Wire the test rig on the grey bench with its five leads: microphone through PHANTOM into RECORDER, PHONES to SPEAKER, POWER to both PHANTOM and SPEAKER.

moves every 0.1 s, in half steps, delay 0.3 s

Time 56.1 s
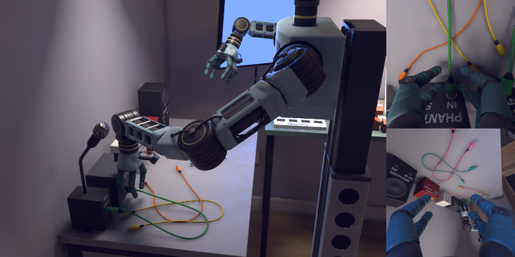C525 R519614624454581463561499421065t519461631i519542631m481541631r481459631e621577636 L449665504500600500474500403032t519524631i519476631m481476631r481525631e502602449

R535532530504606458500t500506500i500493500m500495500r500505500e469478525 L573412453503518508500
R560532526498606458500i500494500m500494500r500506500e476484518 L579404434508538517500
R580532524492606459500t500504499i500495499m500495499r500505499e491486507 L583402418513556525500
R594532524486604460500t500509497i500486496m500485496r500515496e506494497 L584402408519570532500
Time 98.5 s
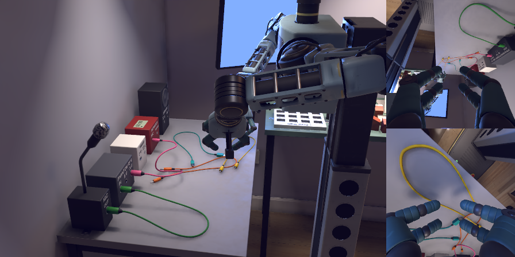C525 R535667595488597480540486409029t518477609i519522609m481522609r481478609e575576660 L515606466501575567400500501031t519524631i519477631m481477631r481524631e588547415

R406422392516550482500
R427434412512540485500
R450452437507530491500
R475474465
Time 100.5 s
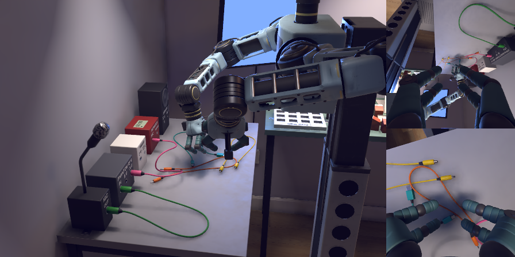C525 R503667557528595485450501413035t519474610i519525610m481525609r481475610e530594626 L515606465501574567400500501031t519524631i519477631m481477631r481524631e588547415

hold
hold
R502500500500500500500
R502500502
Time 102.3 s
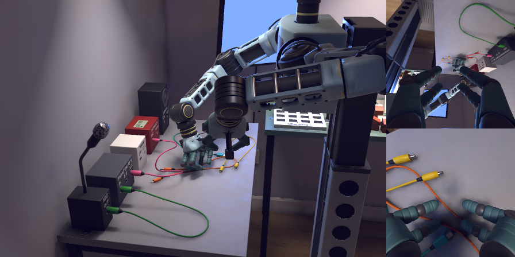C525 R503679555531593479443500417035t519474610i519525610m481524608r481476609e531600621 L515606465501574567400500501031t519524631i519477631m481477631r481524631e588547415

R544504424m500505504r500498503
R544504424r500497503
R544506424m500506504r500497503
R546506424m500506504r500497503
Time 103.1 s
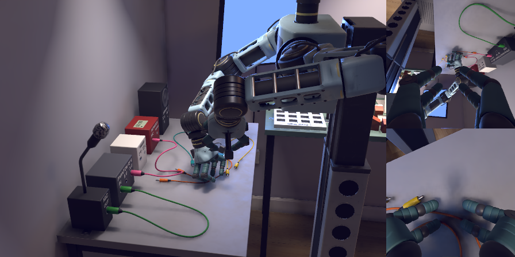C525 R514679533530593480443500417035t519474610i519525610m481524608r481475609e528604608 L515606465501574567400500501031t519524631i519477631m481477631r481524631e588547415

R546506424r500497503
R546508422m500507505
R546508424e504510436
R544508426m500508505
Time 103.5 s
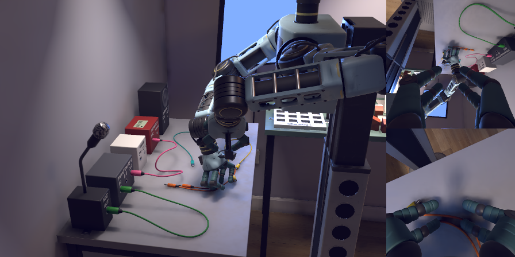C525 R521679521530593480444500417035t519474610i519525610m481524609r481475610e528606600 L515606465501574567400500501031t519524631i519477631m481477631r481524631e588547415

R539508434
R532508447
R524502466
R516492482
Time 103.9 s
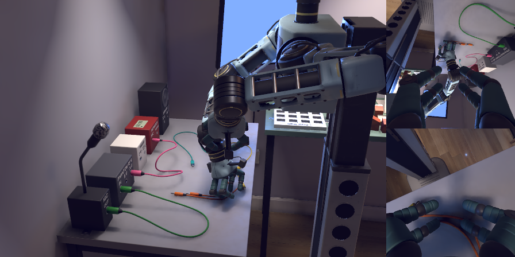C525 R527679510530593480443500418035t519474610i519525610m481524609r481474610e528607592 L515606465501574567400500501031t519524631i519477631m481477631r481524631e588547415

R508472497500500500500m500508504
R497446506502502502500r500499501
R479424526507506511500m500501500r500501499
R457416550516514522500m500497497r500502498
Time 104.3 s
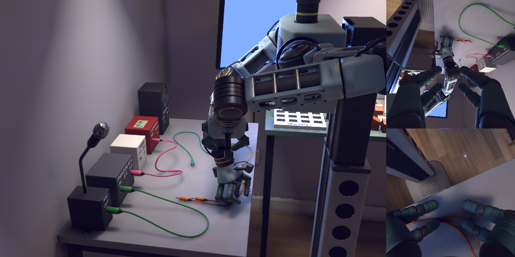C525 R530678503531593479444500417035t519474610i519525610m481528612r481473611e529607587 L515606465501574567400500501031t519524631i519477631m481477631r481524631e588547415

R436426572525520531500m500496496e462440542
R423446587530524537500e464438539
R425468581531522535500
R441486564525518527500
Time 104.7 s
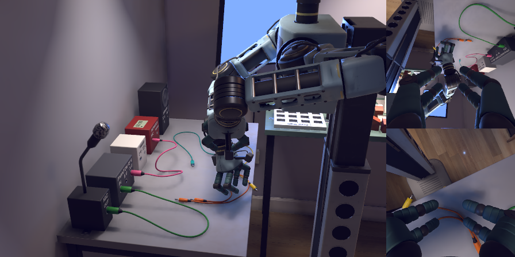C525 R526666508522596483440500420035t519474610i519525610m481528612r481474611e524600593 L515606465501574567400500501031t519524631i519477631m481477631r481524631e588547415

R462494542518512518500
R482498522
hold
hold
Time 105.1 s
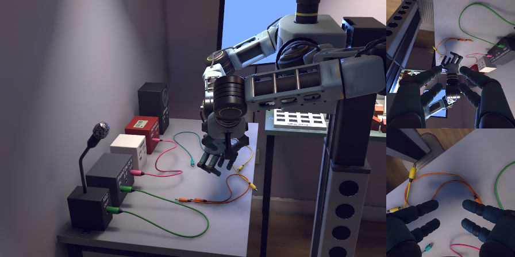C525 R514661520503600497430500428035t519474610i519525610m481526610r481474610e520593597 L515606465501574567400500501031t519524631i519477631m481477631r481524631e588547415

hold
B500500501
B499503509
B498507525
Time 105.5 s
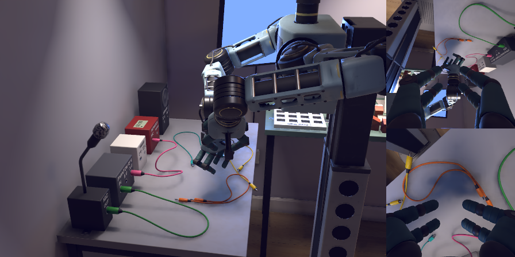C525 R512661522500600500429500430035t519474610i519525610m481526610r481474610e520593597 L515606465501574567400500501031t519524631i519477631m481477631r481524631e588547415

B497511543
B496514556
B495517564
B495518567
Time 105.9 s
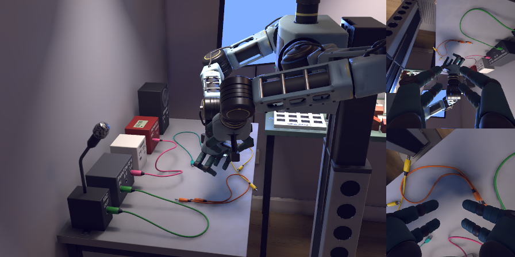C525 R513661515500600500434500425035t519474610i519525610m481526610r481474610e516593589 L520606458496575567400500494031t519524631i519477631m481477631r481524631e596547413

B495517565
B496514556
B497511543
B498507526
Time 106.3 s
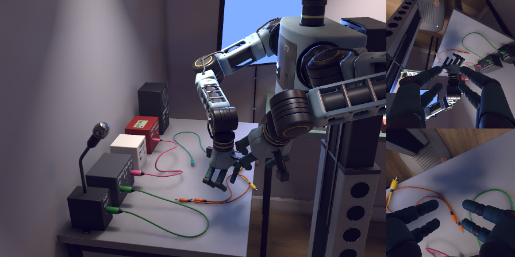C525 R519661492500600500450500414035t519474610i519525610m481526610r481474610e508593567 L537606438483574565403500475031t519524631i519477631m481477631r481524631e620547409

hold
hold
hold
hold
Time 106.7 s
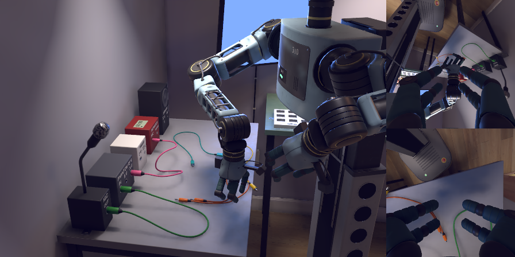C525 R523661483500600500457500410035t519474610i519525610m481526610r481474610e505593557 L545606430478574563406500467031t519524631i519477631m481477631r481524631e631547409

hold
R489500511500498500500t500502499i500497499m500497499r500503499
R469500525500494500500t500504499i500496499m500496499r500504499
R434502552500488500500i500495499m500496499
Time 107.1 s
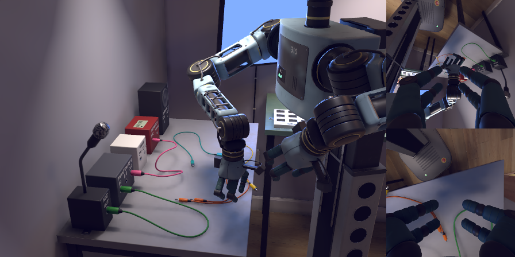C525 R523661483500600500457500410035t519474610i519525610m481526610r481474610e505593557 L545606431478574563405500467031t519524631i519477631m481477631r481524631e631547409

R406504571500484500500t500502499i500498499r500502499
R385508585500480500500t500505497i500492496m500492496r500508496
R380514588500478500500t500502499i500497499m500497499r500504498
R395530580500480502500t500505498i500493497m500493497r500507497
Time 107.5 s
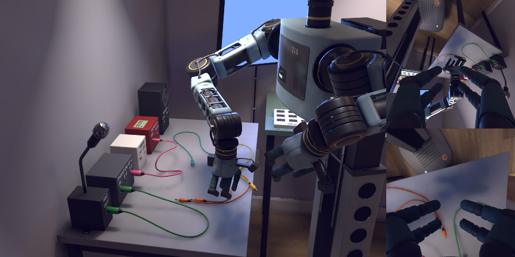C525 R514661490500600500462500407027t518478609i519521609m481522609r481478609e503591564 L545606431478574563405500467031t519524631i519477631m481477631r481524631e631547409

R417544564500484502500t500499502i500503502m500502502r500498502
R450548541m500503502
R474542521
Re500504496
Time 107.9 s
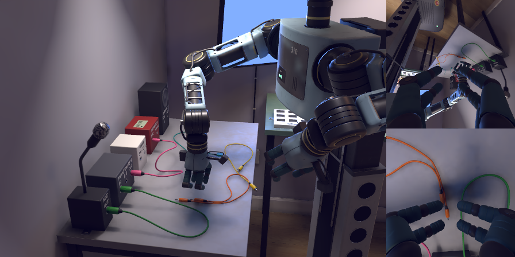C525 R495666503500600500473500404018t518482607i519516607m481516607r481483607e502590576 L545606431478574563405500467031t519524631i519477631m481477631r481524631e631547409

R500512502
R502502502
hold
hold
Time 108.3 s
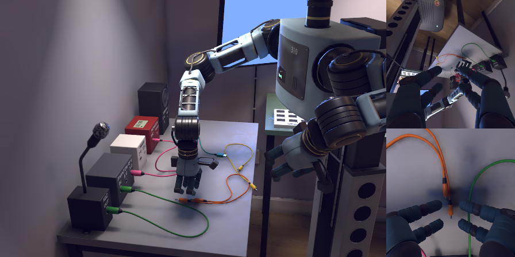C525 R491671505500600500475500403024t518480609i519520609m481520609r481480609e502591577 L545606431478574563405500467031t519524631i519477631m481477631r481524631e631547409

R494500503500498500500t500501499i500498499m500498499r500502499
R485500505500496500500t500504498i500495498m500495498r500505498
R469500509500494500500t500502499i500498499m500498499r500502499
R459504512500494500500t500504499i500495498m500495498r500505498
R461516512500494500500t500499501i500501501m500501501r500499501
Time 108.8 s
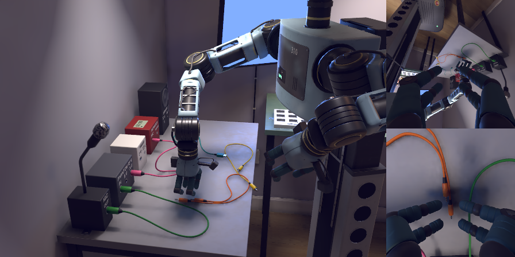C525 R491671506500600500476500403022t518481608i519519608m481519608r481481608e502591577 L545606431478574563405500467031t519524631i519477631m481477631r481524631e631547409

R471530511i500501502
R483544506
R493550505
R500544502498498502500
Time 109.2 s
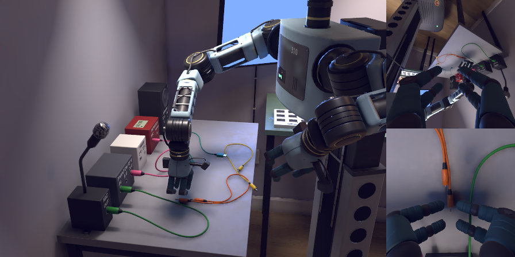C525 R484674507500600500479500402019t518482608i519517608m481517608r481483608e502591576 L545606431478574563405500467031t519524631i519477631m481477631r481524631e631547409

R502532502
hold
R502508502
hold
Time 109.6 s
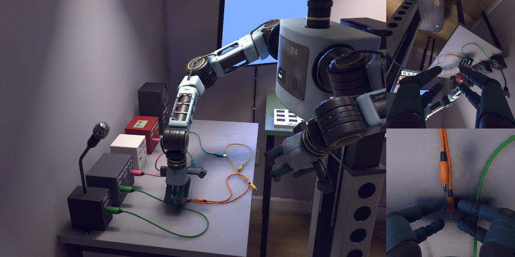C525 R483681508500600500480500402020t518482609i519518609m481518609r481482609e504594574 L545606431478574563405500467031t519524631i519477631m481477631r481524631e631547409

Rt500500501r500499501
Ri500501501m500501501
hold
Rt500504501i500496501m500496501r500504501
hold
Rt500504501i500496501m500496501r500504501
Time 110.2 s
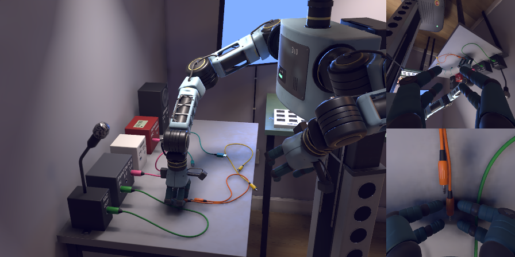C525 R483682507500600500480500402020t518482608i519518608m481518608r481482608e504595574 L545606431478574563405500467031t519524631i519477631m481477631r481524631e631547409

Rt500504501i500496501m500496501r500504501
Rt500504501i500496501m500496501r500504501
Rt500504501i500496501m500496501r500504501
Rt500499500i500501500m500495500r500505500
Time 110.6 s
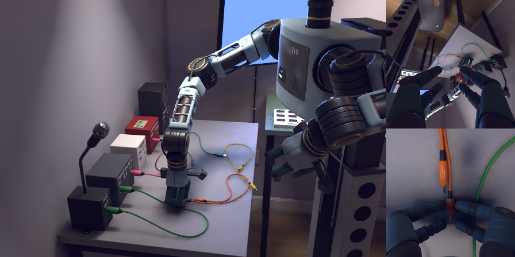C525 R483682507500600500480500402011t518486608i519514608m481514609r481486608e504595574 L545606431478574563405500467031t519524631i519477631m481477631r481524631e631547409

Rt500498500m500495500r500505500
Rm500495500r500505500
Rm500496501r500504501
Rm500496501r500504501
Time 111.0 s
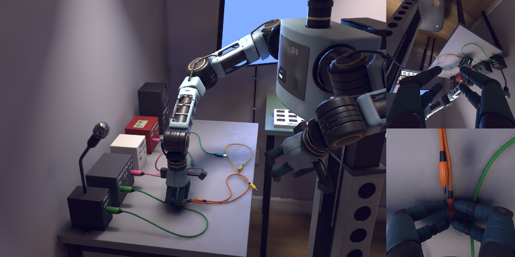C525 R483682507500600499480499402008t518489609i519513609m481509609r481491609e504595574 L545606431478574563405500467031t519524631i519477631m481477631r481524631e631547409

Rm500495501r500505501
Rm500495500r500505500
Rm500495500r500505500
Rt500502499i500497499m500498498r500502498
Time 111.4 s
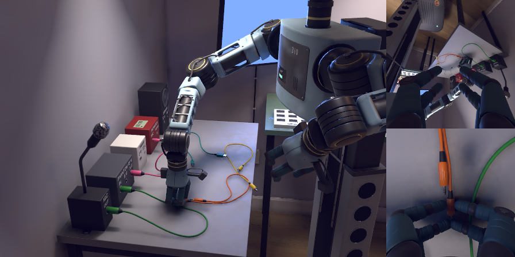C525 R483682507499600500480499402010t518487609i519513609m481506609r481494609e504595574 L545606431478574563405500467031t519524631i519477631m481477631r481524631e631547409

Rt500504498i500494497m500495496r500505496
Rt500505497i500492495m500492494r500508494
hold
hold
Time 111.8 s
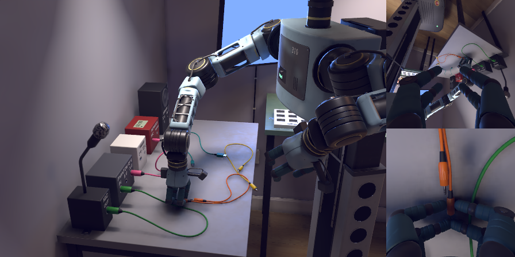C525 R483682507499600500480499402009t518488608i519513608m481505609r481496609e504595574 L545606431478574563405500467031t519524631i519477631m481477631r481524631e631547409

hold
hold
hold
hold
hold
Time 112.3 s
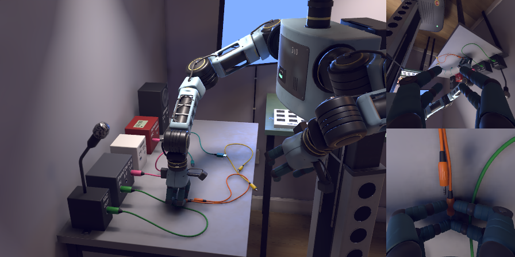C525 R483682507499600500480499402006t518489608i519511607m481505608r481496608e504595574 L545606431478574563405500467031t519524631i519477631m481477631r481524631e631548409

hold
R502504504
R500500504
R495496506
R485496509
R475496512
R466498515t500502499i500497499m500493495r500507495
R462500516t500501500i500499500m500495496r500505496
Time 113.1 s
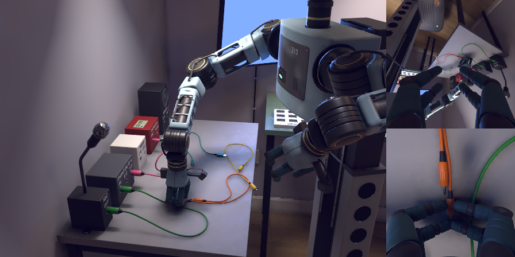C525 R483682508499600500480500402006t518489608i519511607m481505609r481496609e504595574 L545606431478574563405500467031t519524631i519477631m481477631r481524631e631548409

R464502514
R473502511m500494496
R483502508r500506496
R491502505
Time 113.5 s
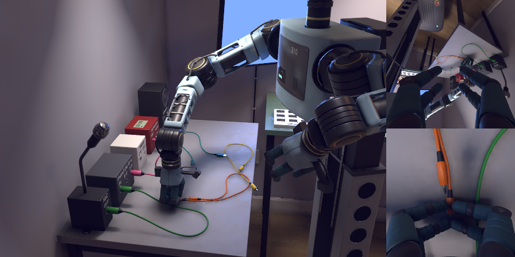C525 R478681509500600500480500402004t518490607i519510607m481506610r481495610e504595574 L545606431478574563405500467031t519524631i519477631m481477631r481524631e631547409

hold
hold
hold
R502500502
